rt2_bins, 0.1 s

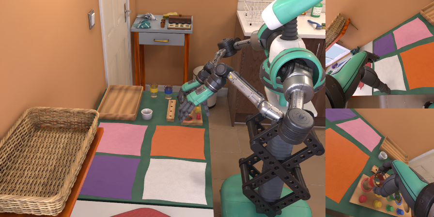R 460 -37 890, 1 0 -100, 100 0 1, 41, tips 15 17 124, 24 73 125, 6 73 125, -10 42 56, -22 42 51. L 426 305 1035, 0 0 -100, -95 -30 0, 96, tips 15 12 123, 21 -106 124, 4 -106 125, -13 -107 122, -28 -104 102. Base. Camera 437 1499 1782, 8 -85 -52, -99 -10 1

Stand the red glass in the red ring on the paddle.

0 128 128 123 128 128 128 186 128 128 128 128 128 128 128 128 128 128 128 128 128 128 128 128 128 128 128 128 128 0 128 128 128 128 128 128 128 128 128 128 128 128 128 128 128 128 128 128
